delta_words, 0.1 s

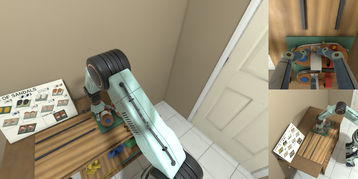R -240 662 475, 1 100 0, -7 0 100, 80, tips 0 -21 147, 18 10 146, -88 51 135. Base. Camera 737, 0 65 76, 100 0 0

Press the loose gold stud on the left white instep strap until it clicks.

R right 7 down 5 near 7 tipaway 0 open 1t500500500i500500500m500500500 B500500500
